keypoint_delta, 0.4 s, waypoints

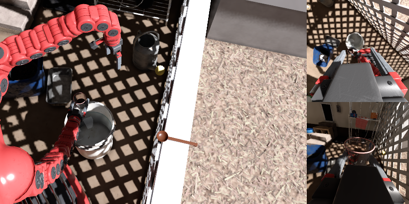R -279 1615 786, 12 24 96, 99 0 -13, 62. L -86 1196 788, 0 100 0, 56 0 -83, 80. Camera 2230, 7 90 44, 100 -8 0

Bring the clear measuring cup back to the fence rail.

R500601499504501500495501501 L500601500499501500499501500
